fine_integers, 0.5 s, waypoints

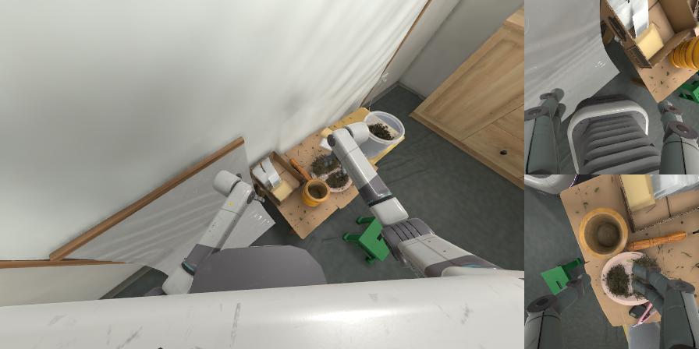R 548 -378 580, -10 -1 -99, 93 37 -10, 57, tips 0 -38 146, 12 36 147, -12 36 147. L 418 46 560, 6 -20 -98, -11 -97 20, 126, tips 0 75 145, 12 -74 147, -12 -74 147. Camera 176 -6 1329, 43 -3 -90, -6 -100 1
54821,-37837,57986,-17230,-25318,970,5718,0,-3808,14584,1152,3620,14667,-1151,3620,14667,41794,4563,55972,29354,-1524,983,12610,0,7515,14544,1151,-7409,14653,-1151,-7409,14653

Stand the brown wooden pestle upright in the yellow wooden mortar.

58880,-35614,59054,-21712,-21393,1222,5917,0,-3815,14587,1151,3750,14683,-1151,3750,14683,41935,6116,56120,28732,-1944,1313,12610,0,7516,14544,1151,-7409,14653,-1152,-7409,14653
